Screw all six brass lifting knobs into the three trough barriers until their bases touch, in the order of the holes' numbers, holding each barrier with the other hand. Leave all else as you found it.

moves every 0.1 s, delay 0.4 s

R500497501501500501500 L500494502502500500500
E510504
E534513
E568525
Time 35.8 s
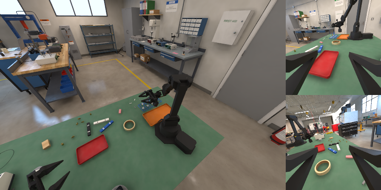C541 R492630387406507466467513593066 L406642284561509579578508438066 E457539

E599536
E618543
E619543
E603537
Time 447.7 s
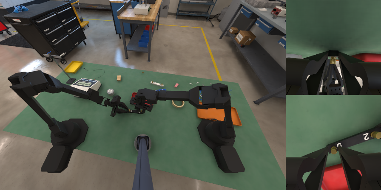C555 R495658326503600502404503529021 L472660329584553488511505599019 E500555

R496491502500423501500
R496491502500424501500
R497491501499423500500
R497491501499423500500
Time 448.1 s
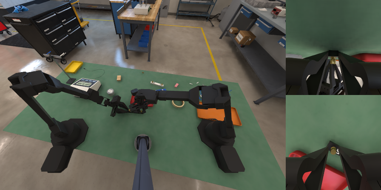C555 R495658326503600502417504444021 L472660329584553488511505599019 E500555

R497491501499423500500
R496491501499423500500
R496491501500423500500
R496491501500423501500
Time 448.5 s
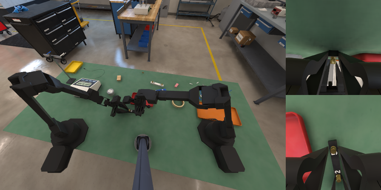C555 R495658326503600502492502400021 L472660329584553488511505599019 E500555

R496491501499423501500
R496490500499423500500
R497490500499423500500
R496490501499423500500
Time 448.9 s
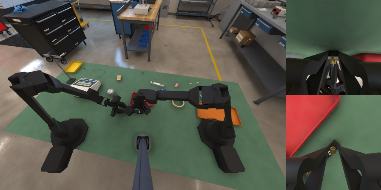C555 R495658326503600502573499432021 L472660329584553488511505599019 E500555

R496490501499423501500
R496490501499427501500
R496490501500448502500
R496490501500472502500
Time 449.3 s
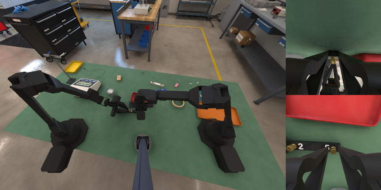C555 R495658326503600502599497514021 L472660329584553488511505599019 E500555

hold
hold
R497490501501499502479
hold
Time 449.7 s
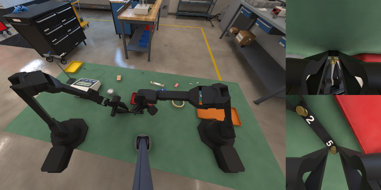C555 R495658326503600502556497583021 L472660329584553488511505599019 E500555

hold
hold
R496490501501504503500
R496490501501524503500
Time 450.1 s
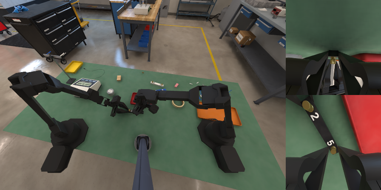C555 R495658326503600502549497587015 L472660329584553488511505599019 E500555

R496491501502549504500
R496491501502567504500
R496491501502574504500
R496491501502576504500
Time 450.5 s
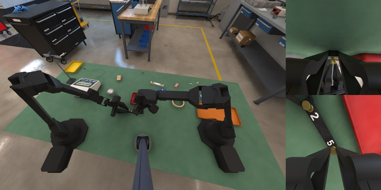C555 R495658326503600502551497586011 L472660329584553488511505599019 E500555

R496491501502577504500
R496491501502577504500
R496491501502577504500
R496491501502577504500
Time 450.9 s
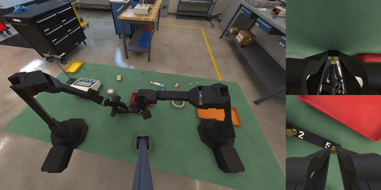C555 R495658326503600502596497528011 L472660329584553488511505599019 E500555

R496491501502576504500
R496491501502576504500
R496491501502576504500
R496491501502577504500
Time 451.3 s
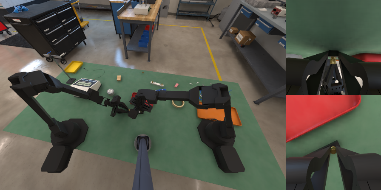C555 R495658326503600502582499442011 L472660329584553488511505599019 E500555

R496491501502577504500
R496491501502578504500
R496491501502577504500
R496491501502577504500
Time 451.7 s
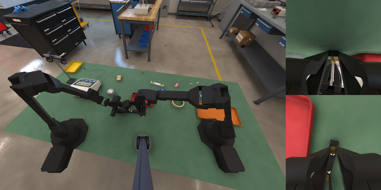C555 R495658326503600502507502400011 L472660329584553488511505599019 E500555

R496491501502577504500
R497491501502577504500
R497491501502577504500
R497491501502577504500
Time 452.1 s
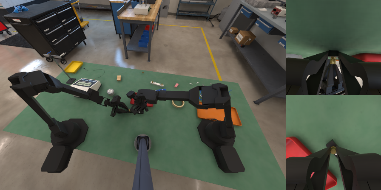C555 R495658326503600502426504433011 L472660329584553488511505599019 E500555

R497491501502577504500
R497490501502577504500
R497490501502577504500
R497490501502577504500
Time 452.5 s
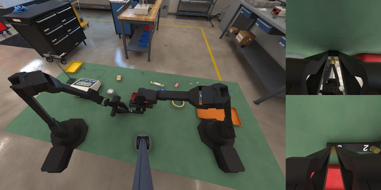C555 R495658326503600502401502516011 L472660329584553488511505599019 E500555

R497490501502573504510
R497490501502552504500
R497490501501528503500
hold
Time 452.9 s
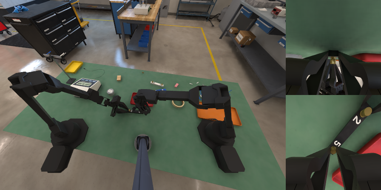C555 R495658326503600502451500587011 L472660329584553488511505599019 E500555

R497490500501499502500
R497490501500476502500
R497490501500451501500
R497490501499433501500
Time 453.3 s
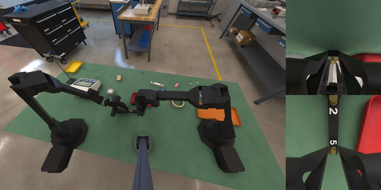C555 R495658326503600502504498600021 L472660329584553488511505599019 E500555

R497490501499426501500
R497490501499424501500
R497490501499423500500
R497491502499423500500
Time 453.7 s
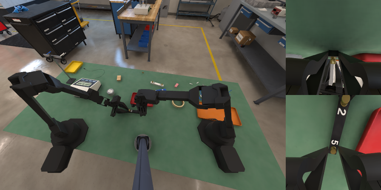C555 R495658326503600502473499596021 L472660329584553488511505599019 E500555

R497491502499424500500
R496491502499424501500
R496491502499423501500
R496491502499423501500
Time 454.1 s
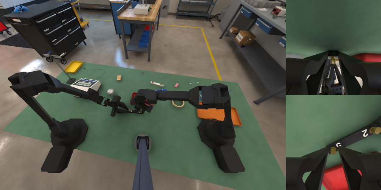C555 R495658326503600502408502539021 L472660329584553488511505599019 E500555

R496491502499423501500
R496491502500423501500
R496491502500423501500
R496491502500423501500
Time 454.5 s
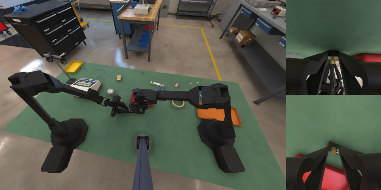C555 R495658326503600502412504453021 L472660329584553488511505599019 E500555

R497491501499423500500
R497491501499423500500
R497491501499424500500
R496491501499423500500
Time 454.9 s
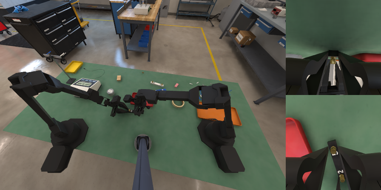C555 R495658326503600502481503402021 L472660329584553488511505599019 E500555

R496491501499423500500
R496491501499423501500
R495491501499423501500
R495491501499423501500
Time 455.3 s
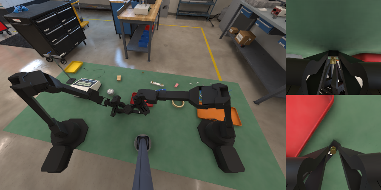C555 R495658326503600502565500424021 L472660329584553488511505599019 E500555

R496491501500423501500
R496491501500423501500
R497491501500427501500
R497490501500448501500
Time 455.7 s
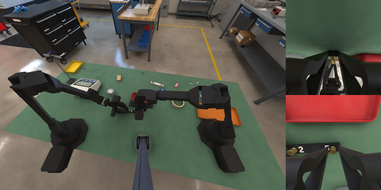C555 R495658326503600502600497503021 L472660329584553488511505599019 E500555

R497490501500472501500
hold
hold
R496490501501499503479
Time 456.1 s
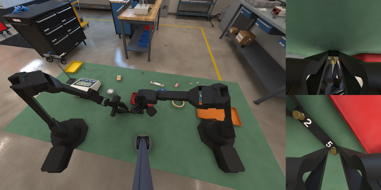C555 R495659326502600502562497578021 L472660329584553488511505599019 E500555

hold
hold
hold
hold
hold
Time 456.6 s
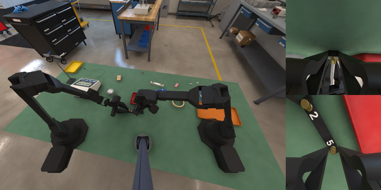C555 R495659326503600502550497587021 L472660329584553488511505599019 E500555

R497490501501503502500
R497489501501524503500
R497489501501549503500
R497489501502567504500
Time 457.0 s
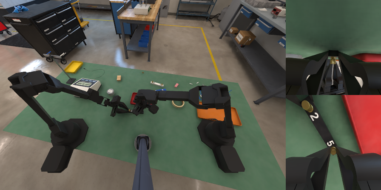C555 R495659326502600502550497587011 L472660329584553488511505599019 E500555

R497489501502575504500
R497489501502576504500
R497489501502577504500
R497489501502576504500
